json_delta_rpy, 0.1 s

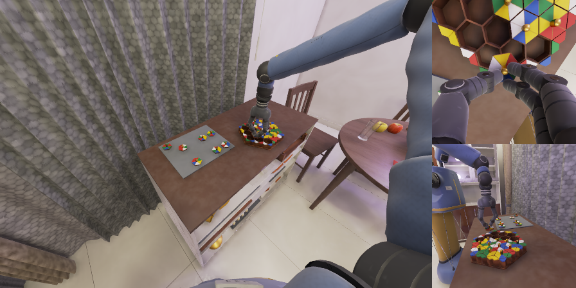R 802 -385 102, -1 -2 -100, -65 -76 2, 2, tips 0 -13 175, 15 14 178, -15 9 176. Base. Head -10 42. Camera 139 -21 662, 73 -13 -67, -17 -98 0

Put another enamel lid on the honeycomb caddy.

{"arm": {"position": {"x": -7.5, "y": -20.6, "z": 0.0}, "rotation": {"roll": 0.0, "pitch": 0.1, "yaw": 8.3}, "grip": 0.00}}
